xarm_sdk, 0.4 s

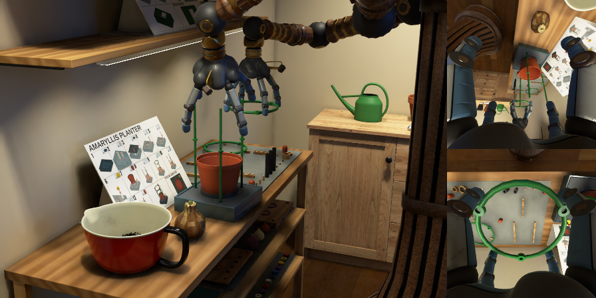R 581 21 293, 0 0 -100, 61 79 0, 188, tips 0 -105 180, 104 0 180, 0 103 180, -104 0 180. L 404 561 399, 13 -37 -92, 46 85 -28, 195, tips 0 110 179, 110 0 179, 0 -110 179, -110 0 179. Base. Camera -415 1949 775, 48 -83 -29, -86 -50 0
right.set_servo_cartesian([581.1, 20.7, 292.7, -179.9, 0.3, 142.6])
right.set_gripper_position(818)
right.move_thumb(0.0, -104.8, 179.8)
right.move_index(103.5, -0.4, 179.8)
right.move_middle(0.2, 102.8, 179.6)
right.move_ring(-104.1, -0.3, 179.7)
left.set_servo_cartesian([403.7, 560.8, 398.6, -163.1, 16.2, 156.5])
left.set_gripper_position(850)
left.move_thumb(0.0, 109.6, 178.8)
left.move_index(109.9, -0.1, 179.3)
left.move_middle(0.0, -109.5, 179.0)
left.move_ring(-109.9, -0.1, 179.1)
base.move(0.0, 0.0, 0.0)

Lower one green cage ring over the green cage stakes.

right.set_servo_cartesian([558.1, 84.5, 364.1, -179.8, -0.3, 141.5])
right.set_gripper_position(753)
right.move_thumb(0.0, -94.5, 182.4)
right.move_index(87.5, -1.4, 182.8)
right.move_middle(2.2, 87.8, 182.6)
right.move_ring(-89.3, -0.9, 182.9)
left.set_servo_cartesian([403.7, 560.8, 398.6, -163.2, 16.3, 156.5])
left.move_thumb(0.0, 108.9, 179.3)
left.move_index(109.8, -0.1, 179.4)
left.move_middle(0.0, -109.5, 179.1)
left.move_ring(-109.8, -0.1, 179.1)
base.move(-0.1, -0.1, 0.0)
